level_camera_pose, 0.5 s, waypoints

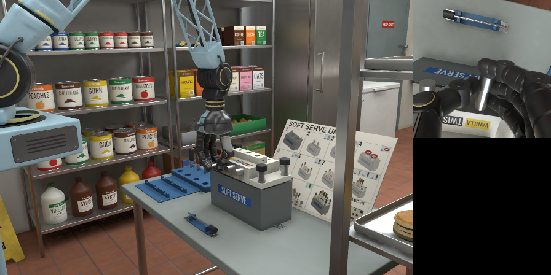R 18 353 1102, -1 100 0, -68 -1 74, 15, tips 0 -15 174, 30 2 173, 0 24 179, -30 17 178. Base. Camera 527, -1 23 97, 100 3 0
R505588525499600500432499574015t500500500i500500500m500500500r500500500 B500500500

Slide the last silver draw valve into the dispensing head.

R505588526499600500433499574018t500498500i500501500m500501500r500501500
